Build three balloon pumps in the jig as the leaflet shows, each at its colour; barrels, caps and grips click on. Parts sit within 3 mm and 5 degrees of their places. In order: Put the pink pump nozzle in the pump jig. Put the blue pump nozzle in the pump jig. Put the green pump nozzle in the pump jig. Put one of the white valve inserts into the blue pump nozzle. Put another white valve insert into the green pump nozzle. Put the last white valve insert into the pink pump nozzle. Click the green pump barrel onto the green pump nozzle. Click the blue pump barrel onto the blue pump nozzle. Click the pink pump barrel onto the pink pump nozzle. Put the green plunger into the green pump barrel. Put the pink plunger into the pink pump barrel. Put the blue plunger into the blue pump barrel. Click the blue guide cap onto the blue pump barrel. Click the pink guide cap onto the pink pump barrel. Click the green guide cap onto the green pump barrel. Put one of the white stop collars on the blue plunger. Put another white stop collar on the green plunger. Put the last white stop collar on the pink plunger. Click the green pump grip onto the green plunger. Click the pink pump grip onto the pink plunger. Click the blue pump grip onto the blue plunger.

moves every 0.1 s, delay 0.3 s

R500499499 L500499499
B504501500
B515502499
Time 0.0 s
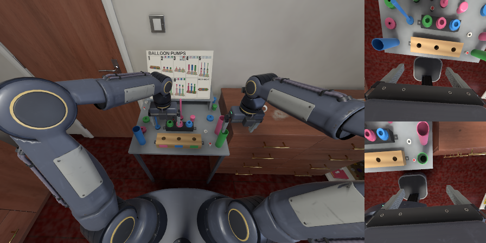C551 R559619334500600500600500500110e577536261 L480628350500600500600500500110e437540291

B529504497
B542506496
B552507496
B559508495
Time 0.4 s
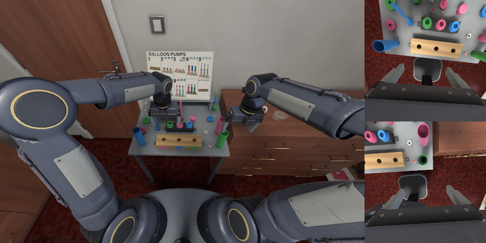C551 R559618335500600500600500500110e577536262 L480627351500600500600500500110e437540291

B561509495
B560509495
L499500499 B552507496
B543505496
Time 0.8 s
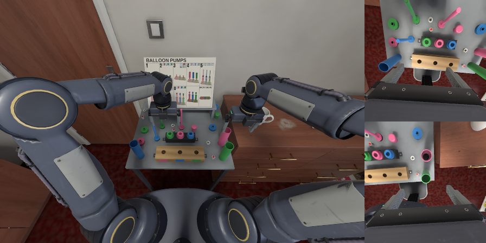C551 R559619334500600500600500500110e577536259 L480628350500600500600500500110e438540288

B532504497
B517503499
hold
R499499497
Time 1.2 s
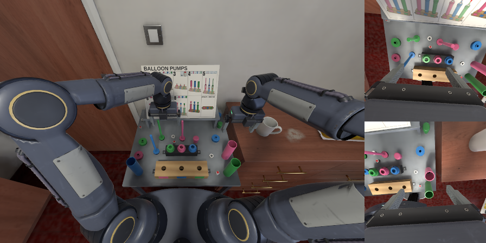C551 R559619333500600500600500500110e577536260 L480628349500600499600500500110e437540290

hold
hold
hold
hold
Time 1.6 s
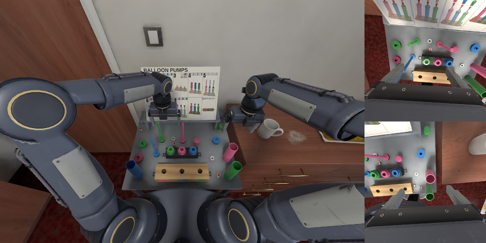C551 R559619334500600500600500500110e577536262 L480628350500600500600500500110e437540291

hold
L502504497500500500460
L505511495500500500460
L511521492500500500460
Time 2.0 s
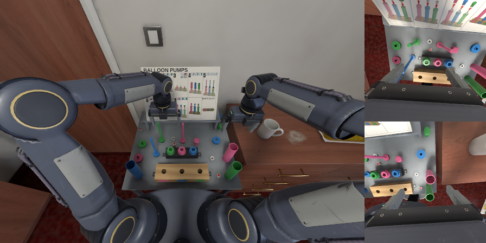C551 R559619334500600500600500500110e577536261 L480628350500600500600500500110e437540291

L516530489
L520537486501500500460
L522541484501500500460
L522542484500500500472
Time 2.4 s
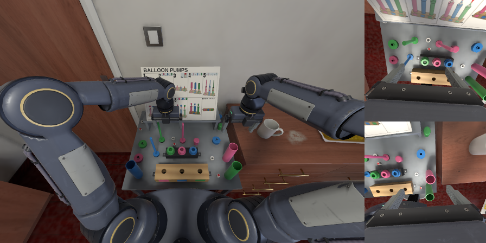C551 R559619334500600500600500500110e577536262 L484636348500600499600500500093e440541294

L522542485500500499500
L520539486
L517533487
L511524491
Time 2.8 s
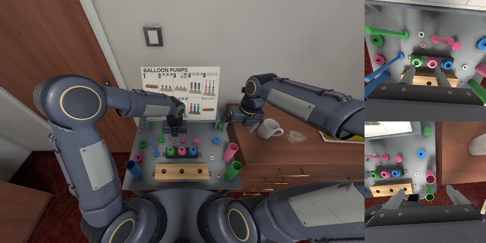C551 R559619334500600500600500500110e577536262 L492652342499600499600501500051e447543299

L506516495
L501507498
hold
hold
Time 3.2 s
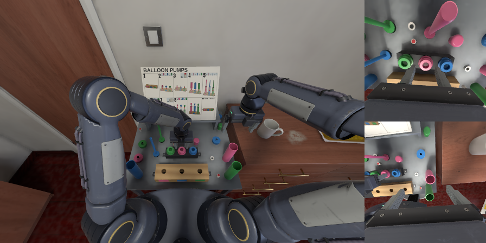C551 R559619334500600500600500500110e577536261 L498665338500600500600500500051e457548306

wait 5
L499499499
hold
hold
L500499499
L500500499
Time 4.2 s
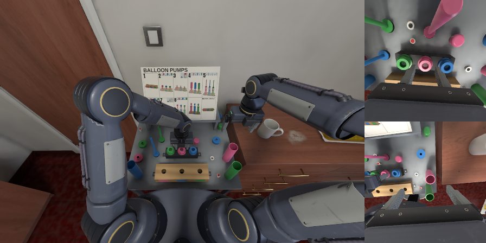C551 R559619334500600500600500500110e577536261 L498666337500600500600500500051e457548306

L500506499
L499513499
L499516499
L499515499
L500509499
hold
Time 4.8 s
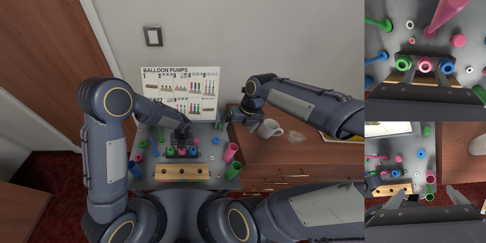C551 R559619334500600500600500500110e577536262 L498669337500600500600500500051e458550307

hold
hold
R499499499500500500460 L499499499500500500460
R499499499500500500460 L499499499500500500460
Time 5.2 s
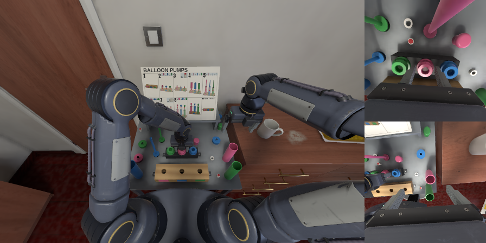C551 R559619334500600500600500500110e577536261 L498673337500600500600500500051e460552309

R499499499500500500460 L499500499500500500460
hold
R500500499500500500468
L500499499501500500461
hold
R499499499 L500499499500500500500
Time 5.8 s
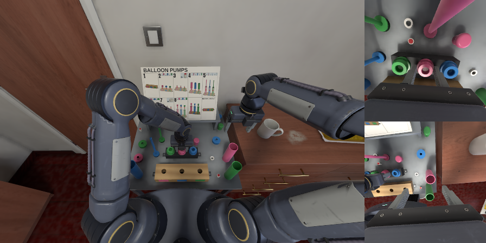C551 R559619334500600500600500500080e577536262 L498673337500600500600500500039e460552309

hold
hold
R497501499 L499496499
R493505499 L499490499
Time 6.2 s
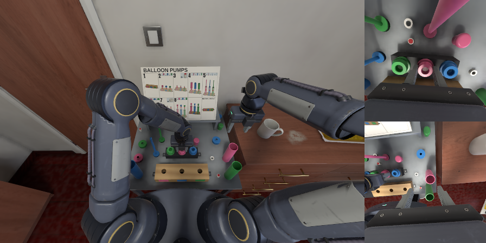C551 R559619334500600500600500500063e577536262 L498673337500600500600500500038e460551309

R486513500 L499479499
R478521501 L499467499
R471529501 L500459499
R466533501 L499459498
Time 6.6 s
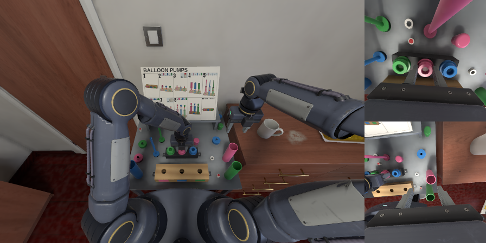C551 R558620334500600500600500500063e576536262 L498671337500600500600500500038e459551308

R464535501 L494469493
R464536501 L487483485
R464536502501500500500 L479496475
R464535502 L473504467
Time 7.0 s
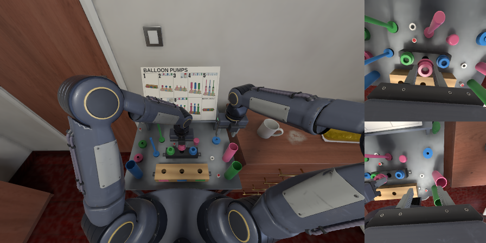C551 R547631335500600499600500500063e574537271 L498656337500600500600500500038e453544301

R464536501 L468508461
R465535501 L467508459
R467533501 L469507462
R471529501 L474506467
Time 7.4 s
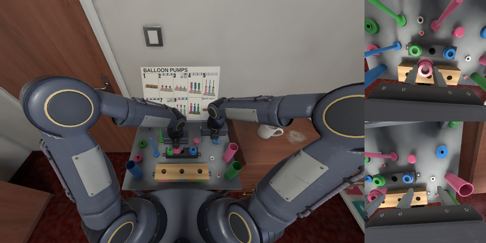C551 R532647336500600500600500500063e566539286 L491653328500600500600500500038e446540293

R479523501 L481506476
R488515501 L489506486
R495509500 L495505493
R499503499
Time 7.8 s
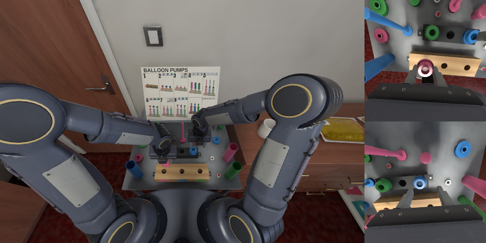C551 R518661337500600500600500500063e555544300 L478656312500600500600500500038e438536283

hold
R500499499
hold
hold
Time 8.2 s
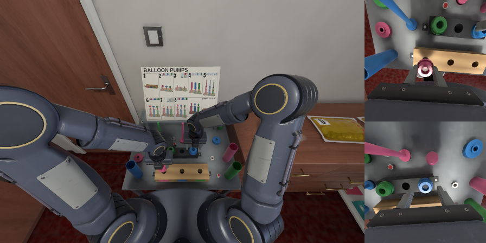C551 R515666337500600500600500500063e551546304 L475658309500600500600500500038e437536282

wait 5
R500499499
hold
hold
hold
R501507499 L500505498
R501514499 L501511497
R501517499 L501519498
R500514499 L500522499
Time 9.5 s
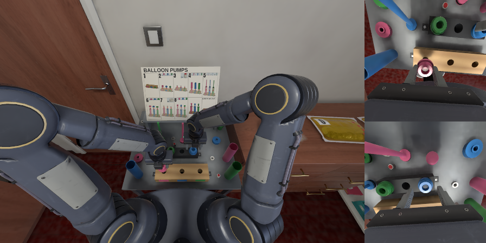C551 R515666337500600500600500500063e551546304 L475658309500600500600500500038e437536282

R500508499 L500521499
L500517499
L500513499
L500510499
